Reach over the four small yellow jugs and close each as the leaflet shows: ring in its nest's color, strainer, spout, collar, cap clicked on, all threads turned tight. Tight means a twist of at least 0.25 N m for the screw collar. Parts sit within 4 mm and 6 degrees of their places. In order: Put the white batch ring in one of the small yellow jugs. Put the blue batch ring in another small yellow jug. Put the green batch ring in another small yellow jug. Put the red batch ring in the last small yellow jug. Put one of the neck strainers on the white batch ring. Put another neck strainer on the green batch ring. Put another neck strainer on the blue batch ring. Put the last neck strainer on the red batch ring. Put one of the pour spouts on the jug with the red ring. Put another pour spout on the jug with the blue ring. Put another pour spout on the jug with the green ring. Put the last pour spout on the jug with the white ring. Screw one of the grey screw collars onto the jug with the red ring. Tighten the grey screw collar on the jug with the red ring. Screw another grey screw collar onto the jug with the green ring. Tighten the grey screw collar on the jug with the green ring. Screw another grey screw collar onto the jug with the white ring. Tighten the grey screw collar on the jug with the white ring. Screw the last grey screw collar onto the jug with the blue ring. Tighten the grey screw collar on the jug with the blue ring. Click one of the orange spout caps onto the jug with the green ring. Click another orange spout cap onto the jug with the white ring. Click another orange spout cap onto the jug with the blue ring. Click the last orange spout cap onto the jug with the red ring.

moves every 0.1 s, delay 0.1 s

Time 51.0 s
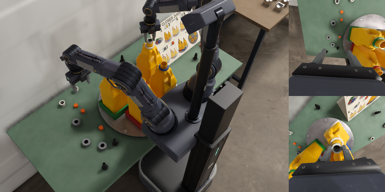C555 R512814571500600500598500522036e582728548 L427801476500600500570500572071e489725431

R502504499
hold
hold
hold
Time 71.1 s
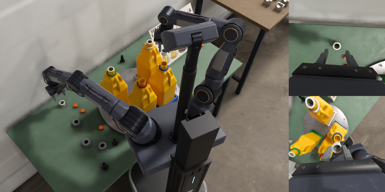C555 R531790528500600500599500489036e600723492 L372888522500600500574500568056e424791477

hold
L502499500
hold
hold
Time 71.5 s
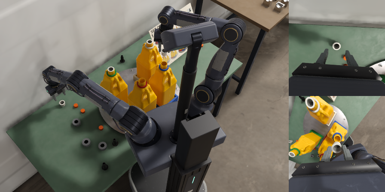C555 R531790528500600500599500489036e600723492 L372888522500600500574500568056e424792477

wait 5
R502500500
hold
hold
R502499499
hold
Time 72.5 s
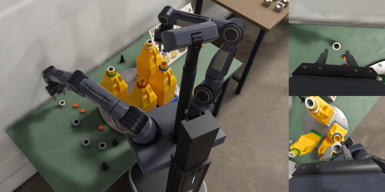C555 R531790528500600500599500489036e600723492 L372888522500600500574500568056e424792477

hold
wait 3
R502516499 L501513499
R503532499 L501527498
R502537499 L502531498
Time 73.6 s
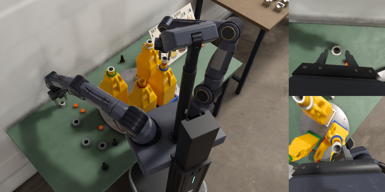C555 R531807528500600500599500489036e598723494 L372902522501600500574500568056e424805478

R501509499 L501502499
hold
R501501500
hold
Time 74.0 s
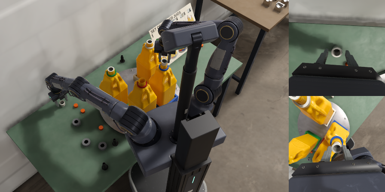C555 R531810528500600500599500489036e597723495 L372903522500600500574500568056e424805478

hold
R501505499 L501499499500500500460
R501511499 L501499499500500500460
R502512499 L501499499500500500460
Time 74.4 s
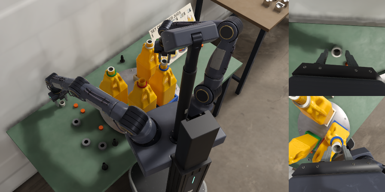C555 R531812528500600500599500489036e596723496 L372903522500600500574500568056e424805478

R502509499500500500517
L501498500500500500460
R501501500 L501498500500500500490
L501499500500500501490
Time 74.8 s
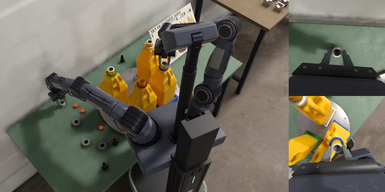C555 R531815528500600500599500489047e596723496 L372903522501600500574500568036e424805478

L501499499500500501490
hold
hold
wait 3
R504491502 L501487500
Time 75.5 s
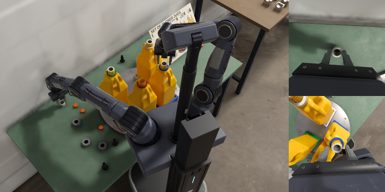C555 R531815528500600500599500489053e596723496 L372903522500600500574500568036e424805478

R509482507 L502474499
R520479519 L508460497
R530484528 L515455495
R537486534 L521450494
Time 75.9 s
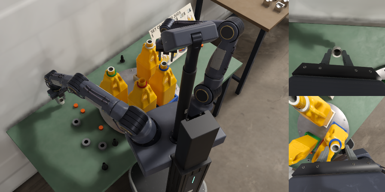C555 R536808533500600500599500489053e600723494 L373892521499600500574500568036e424789477

R541486536 L526447492
R544483534 L529446490
R543481530 L530449490
R543477527 L532450490
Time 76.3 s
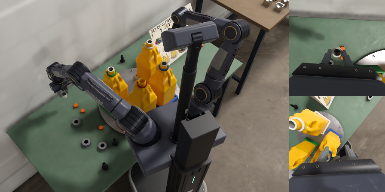C555 R553802548500600500599500489053e605724491 L384871518499600500574500568036e431764472

R541474524 L534451490
R539472521 L536451490
R534473517 L536454489
R526479513 L537455489
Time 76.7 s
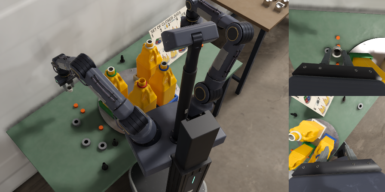C555 R569791558500600500599500489053e607724489 L398851515499600500574500568036e441746464

R519485509 L539455489
R511492504 L540457489
L541459489
L543460489
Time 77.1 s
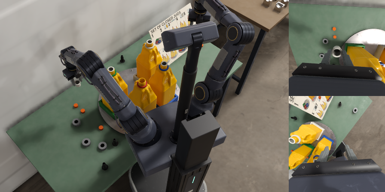C555 R576786561500600500599500489053e607724489 L414834511499600500574500568036e452733452

R500500499 L544460489
L545463490
L547463490
L548467490
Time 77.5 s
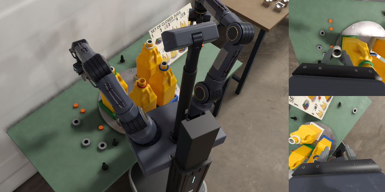C555 R576786561500600500599500489053e607724489 L432818507499600500574500568036e461726439

L549468490
L551470490
L551472490
L553473491
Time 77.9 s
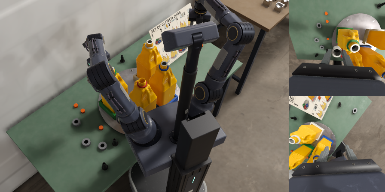C555 R576786561500600500599500489053e607724490 L453805503499600500574500568036e465723427

L554475491
L555478492
L557480492
L557483493
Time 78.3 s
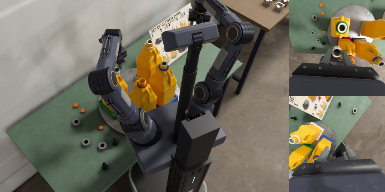C555 R576786561500600500599500489053e607724490 L478794500499600500574501568036e467723423

L556485494
L550488495500500499500
L539493496
L526497498
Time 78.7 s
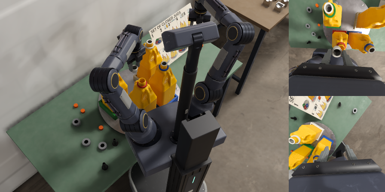C555 R576786561500600500599500489053e607724490 L496790498499600500574500568036e468723426

L514500499
hold
hold
hold
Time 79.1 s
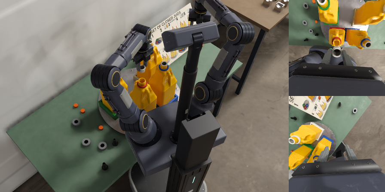C555 R576786561500600500599500489053e607724490 L501790498500600500574500568036e469722427

hold
hold
R499499498 L499500498
L499500497
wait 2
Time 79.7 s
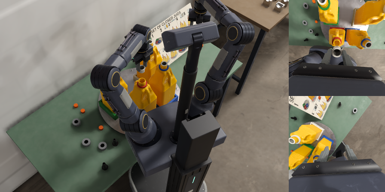C555 R575786561500600500599500489053e607724490 L501790498500600500574500568036e469722427

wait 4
L500516499
L501533499
L500539498
L500532498
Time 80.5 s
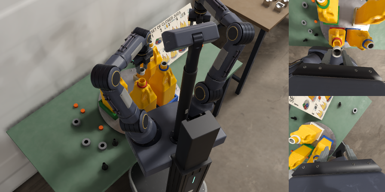C555 R575786561500600500599500489053e607724490 L501799498500600500574500568036e469722429

L500524498
L500517498
L500511499
L500509499
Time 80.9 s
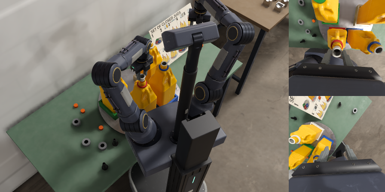C555 R575786561500600500599500489053e607724490 L501808498500600500574500568036e469722432

L500505499
hold
hold
L500505498
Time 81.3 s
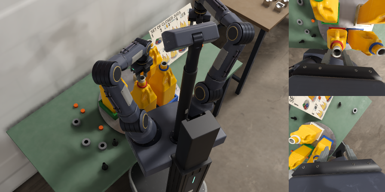C555 R575786561500600500599500489053e607724490 L501810498500600500574500568036e469722432

L500511498
L500512499
L500508499500500500517
L500504499
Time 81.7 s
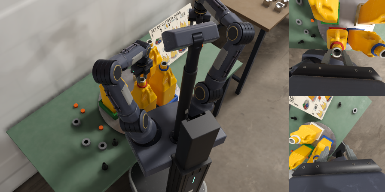C555 R575786561500600500599500489053e607724490 L501814498500600500574500568036e470722434

hold
hold
hold
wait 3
L497490501
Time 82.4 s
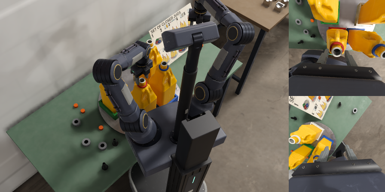C555 R575786561500600500599500489053e607724490 L501815498500600500574500568053e470722435

L493480505500500500489
L485478512
L477482518
L472483522
